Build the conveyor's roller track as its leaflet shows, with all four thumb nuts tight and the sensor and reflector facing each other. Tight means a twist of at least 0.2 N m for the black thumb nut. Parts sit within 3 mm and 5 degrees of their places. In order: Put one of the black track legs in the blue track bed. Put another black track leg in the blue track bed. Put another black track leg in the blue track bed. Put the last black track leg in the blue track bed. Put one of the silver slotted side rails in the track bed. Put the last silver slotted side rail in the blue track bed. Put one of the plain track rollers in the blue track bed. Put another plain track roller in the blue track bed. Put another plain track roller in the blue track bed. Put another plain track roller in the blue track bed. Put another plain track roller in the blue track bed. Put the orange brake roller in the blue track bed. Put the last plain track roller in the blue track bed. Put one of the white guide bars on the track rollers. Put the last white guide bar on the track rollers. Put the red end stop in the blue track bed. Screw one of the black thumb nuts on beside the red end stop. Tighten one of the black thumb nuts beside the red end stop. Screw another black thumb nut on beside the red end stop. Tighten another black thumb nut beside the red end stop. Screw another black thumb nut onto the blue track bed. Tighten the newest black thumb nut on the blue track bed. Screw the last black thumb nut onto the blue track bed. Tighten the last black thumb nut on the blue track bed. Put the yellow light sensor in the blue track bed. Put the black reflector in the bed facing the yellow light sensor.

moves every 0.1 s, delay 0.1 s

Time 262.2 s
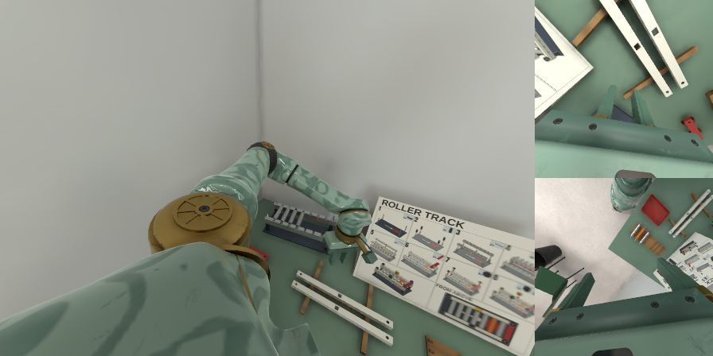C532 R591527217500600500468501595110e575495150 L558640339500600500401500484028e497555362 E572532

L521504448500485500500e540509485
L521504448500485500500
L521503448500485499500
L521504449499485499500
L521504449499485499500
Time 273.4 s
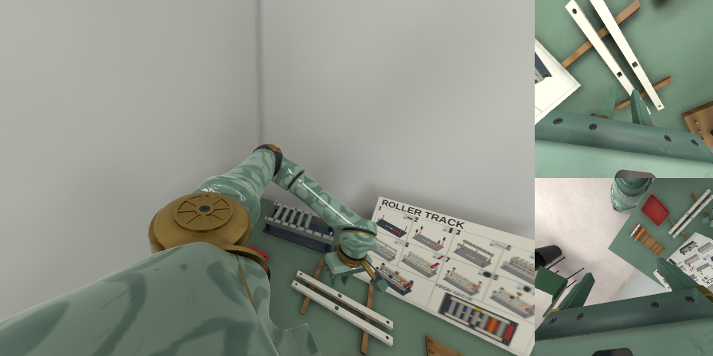C532 R591527217500600499468501595110e575495150 L554640322499600500403499476025e500555362 E572532

L517504446499485500500
L518504446500485499503
L520504447500485499500
L522503448499484500500
L523504449499485500500
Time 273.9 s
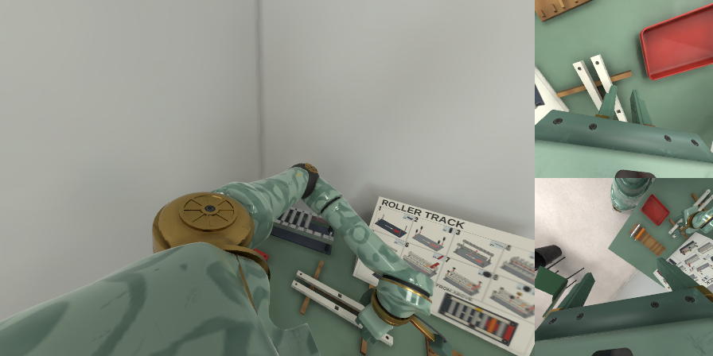C532 R591527217500600500468501595110e575495150 L564643294499600500414499450025e523564350 E572532

L524504450500485499504
L525504450500485499500
L525503449500485499500
L525503449500485500500
L525504450500485500500
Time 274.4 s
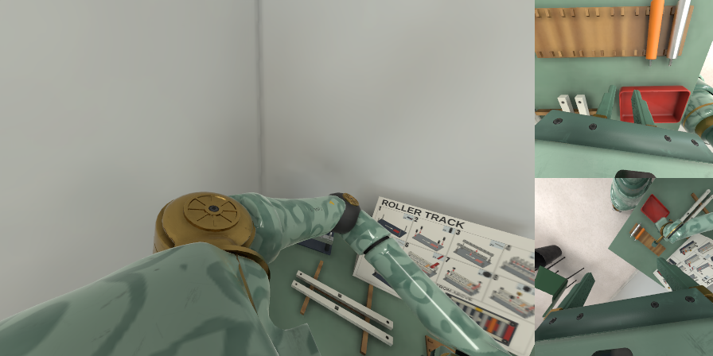C532 R591527217500600499468501595110e575495150 L578645267499600501431500427029e541572329 E572532

L524505452499486499500
L522508456500487499503
L514513472500492499500
L506517489500497499500
L502513500
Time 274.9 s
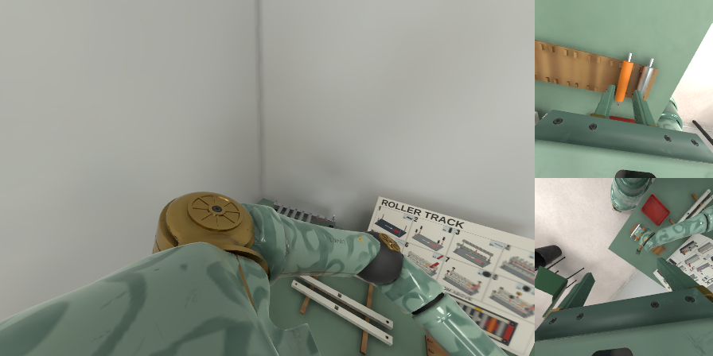C532 R591527217500600500468500595110e575495151 L588650246498600501448500415032e551578305 E572532

hold
L500500501
hold
hold
hold
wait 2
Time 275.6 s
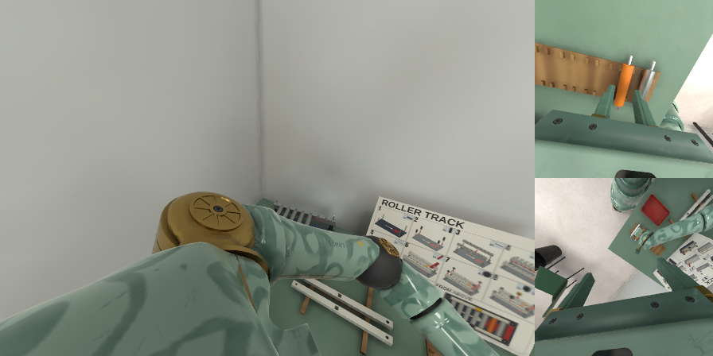C532 R591527217500600500468500595110e575495150 L589653246499600501448500415032e550579303 E572532

hold
hold
L499500501
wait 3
L500506500
L500513500
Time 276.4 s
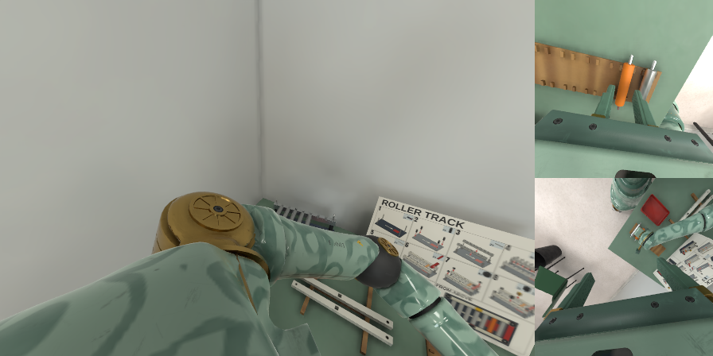C532 R591527217500600500468500595110e575495150 L588653247499600501448500415032e550580304 E572532

L500517500
L500516500
L500510500
hold
hold
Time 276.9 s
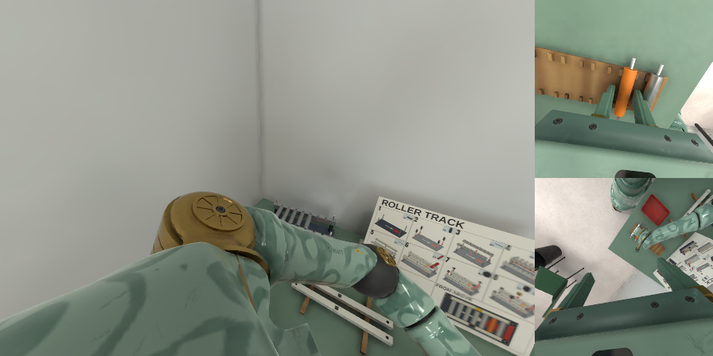C532 R591527217500600500468500595110e575495150 L589660247499600501448500415032e549583301 E572532

L499499500500500500468
hold
hold
hold
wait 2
L500490500
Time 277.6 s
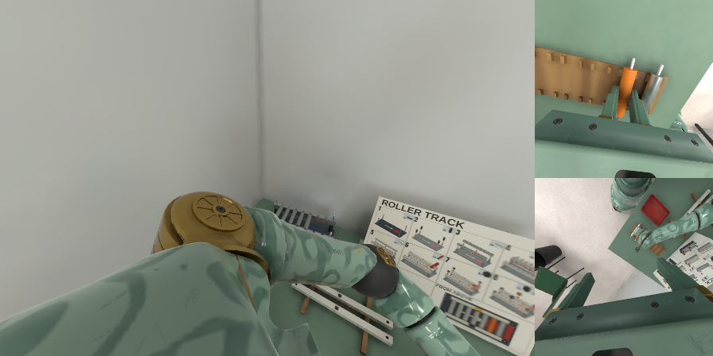C532 R591527217500600500468500595110e575495150 L589660247499600501448500415019e549583301 E572532

L499479502
L494470514499504500500
L489469529500508500500
L484476542500512500500
L480484550500515501500
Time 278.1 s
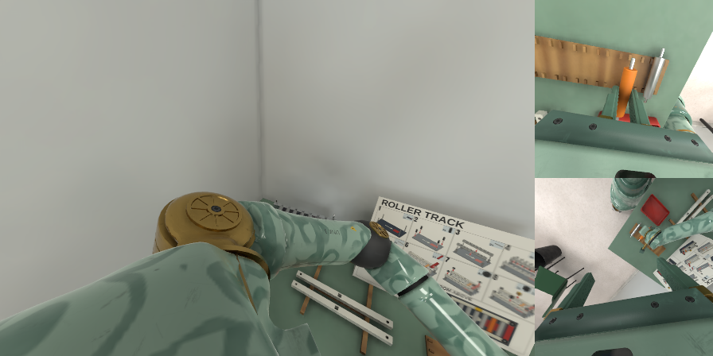C532 R591527217500600500468500595110e575495150 L586648255500600500441500419019e549577311 E572532

L479488554500516501500
L479489554500516501500
L478489554501517501500
L478489554501517500500
L479489554500516500500
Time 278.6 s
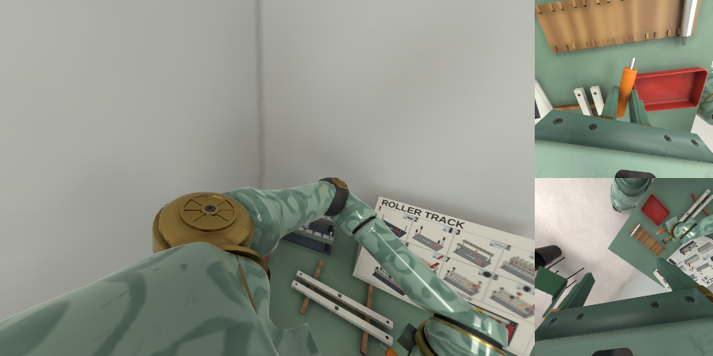C532 R591527217500600500468500595110e575495150 L574641282500600500420500440019e537567337 E572532

L479489554500516501500
L478489555501516501500
L478489555501516500500
L478489555501516501500
L479489554500517501500
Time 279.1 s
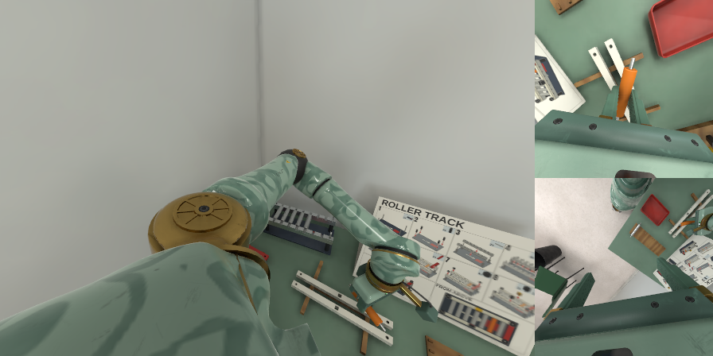C532 R591527217500600500468500595110e575495150 L563635311500600500406500465019e516557356 E572532

L480490555500517501500
L481491555501516500500
L482492556501516500500
L484493557501516501500
L487495557501516501500
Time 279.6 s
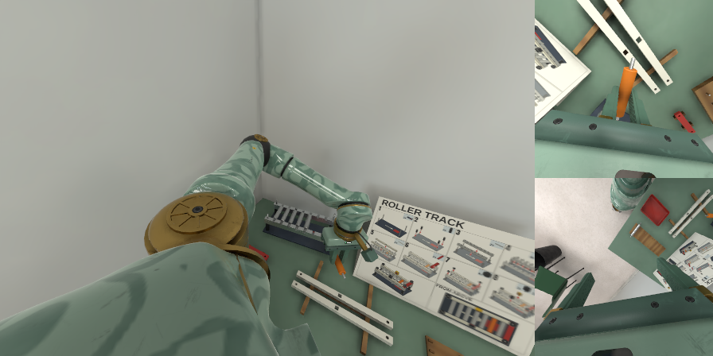C532 R591527217500600500468500595110e575495150 L552630340500600499400500495019e492550364 E572532

L491498558501516500500
L495502558500516500500
L498504558500516500500
L502507557501516500500
L503509555501515500500
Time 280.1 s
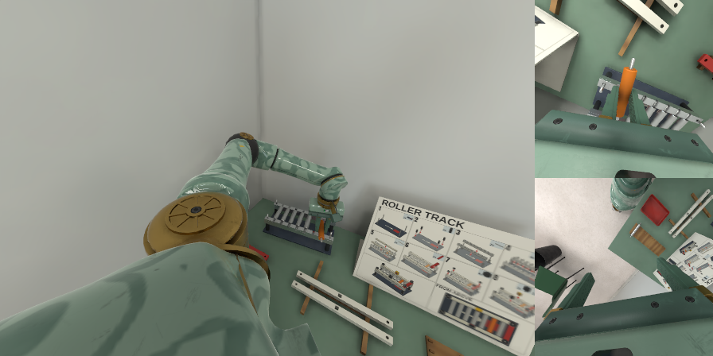C532 R591527217500600500468500595110e575495150 L549631371500600498403500525019e483549364 E572532

L503513543501511500500
L503517528501508500500
L502514514
L501509504
hold
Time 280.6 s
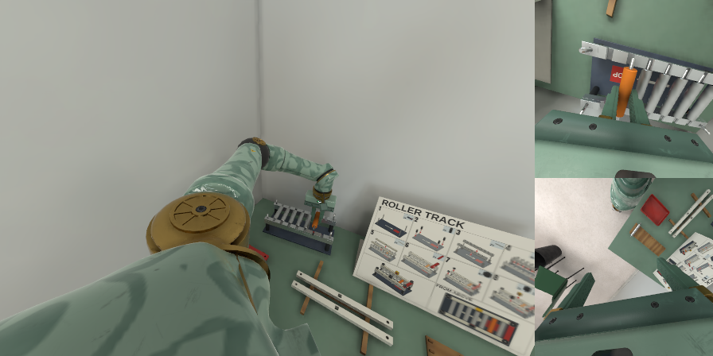C532 R591527217500600500468500595110e575495150 L550638388500600499408500539019e490552364 E572532

hold
hold
hold
L500504500
L500509500
L500510500
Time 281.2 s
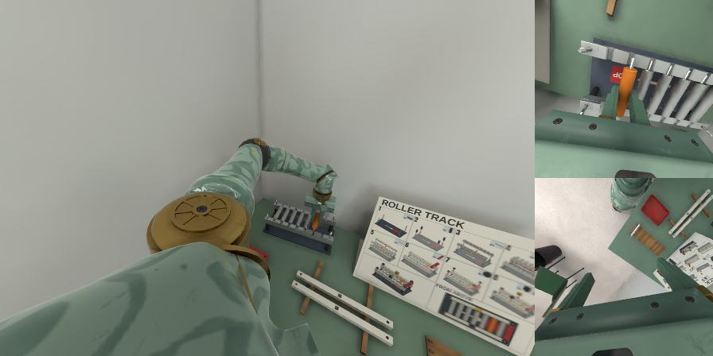C532 R591527217500600500468500595110e575495150 L550639387500600499408500539019e491553364 E572532

L499510500
L499509499
L500507499
L499505500500500500500
hold
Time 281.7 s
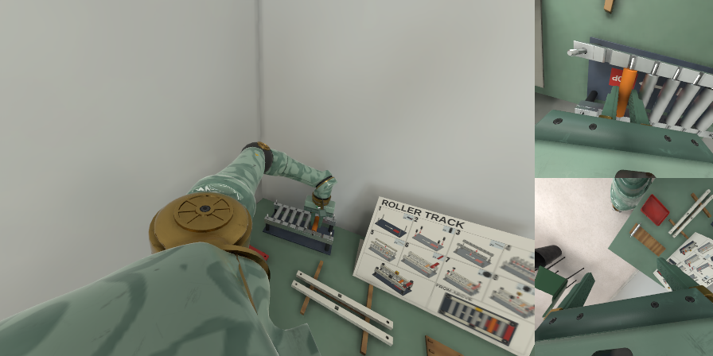C532 R591527217500600500468500595110e575495150 L550645387500600500408500539019e492555363 E572532

hold
hold
L499501500500500500510
L499501500500500500506
hold
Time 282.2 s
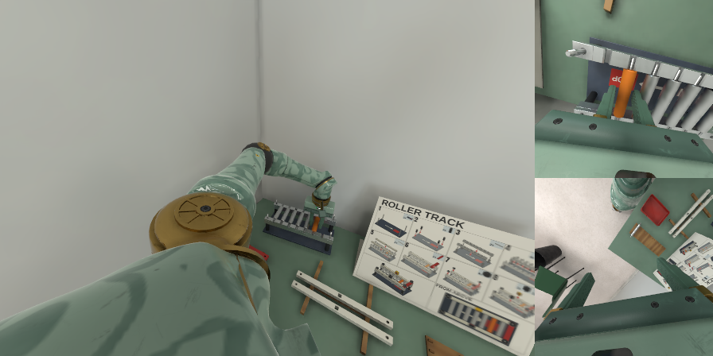C532 R591527217500600500468500595110e575495150 L550645387500600499408500539028e492555363 E572532

hold
L500499500
hold
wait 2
L500489500
L499479497
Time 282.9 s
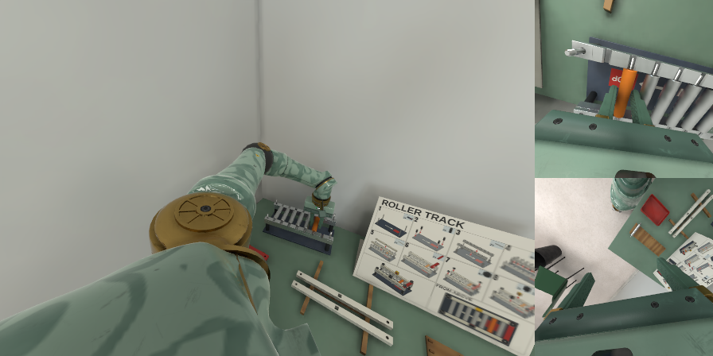C532 R591527217500600500468500595110e575495150 L550645387500600499408500539025e492555363 E572532

L498473484500496500500
L496472468500492500500
L495478454500488500500
L494487446500486500500
L496492443500485500500
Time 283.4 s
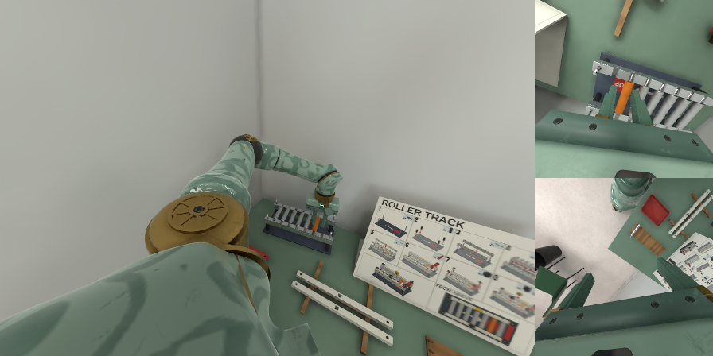C532 R591527217500600500468500595110e575495150 L549633375500600500404500530025e484550364 E572532

L498495442499485500500e501497500
L501498441499485501500
L505500441499485500500
L509502442499484500500
L511504442499484500500
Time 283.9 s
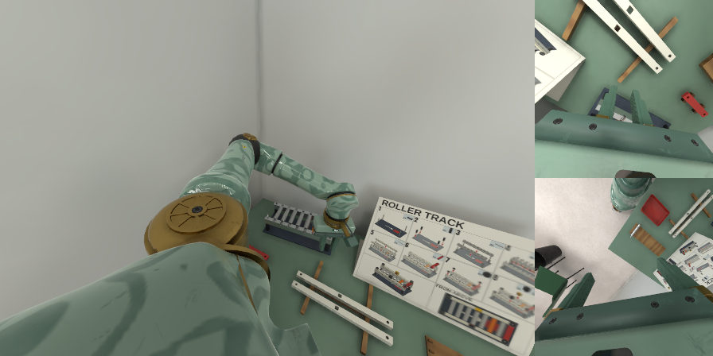C532 R591527217500600500468501595110e575495150 L549631345500600500400500502025e486550364 E572532

L513506443499485500500
L515507444499485500503
L516508444499485500500e546511486
L517508445499485499500
L517508445499484500500
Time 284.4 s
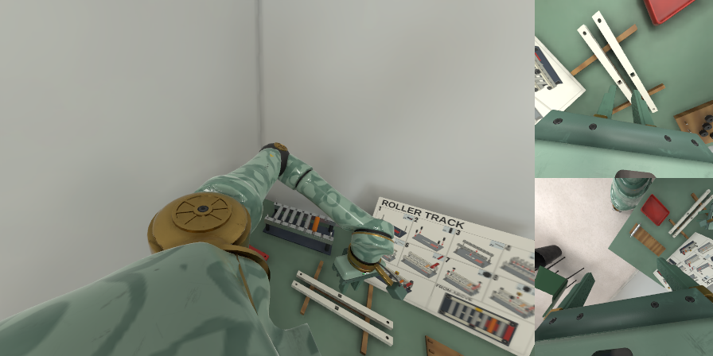C532 R591527217500600499468501595110e575495150 L557634315499600500403499474028e507555360 E572532

L518508446499484500500
L518508445500485499500
L517508446500485499500
L517508446499485500500
L517509446499485500503
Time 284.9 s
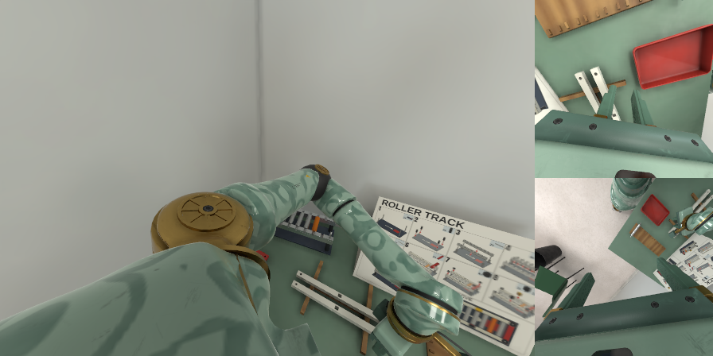C532 R591527217500600499468501595110e575495150 L567639286499600501415500448028e531564344 E572532

L518509446500485499500
L518508446500485499500
L517508446500485499500
L517508446500484500500
L517509448500485500500
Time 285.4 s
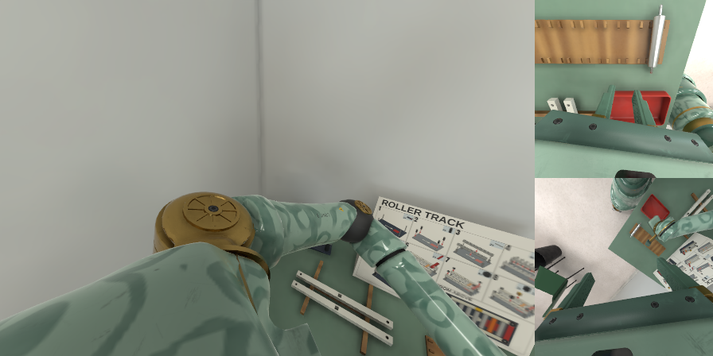C532 R591527217500600500468501595110e575495150 L576644257499600501433500426031e547573320 E572532

L516511452499487499500
L511516470499491499500
L504519488500496499500
L501513499
hold
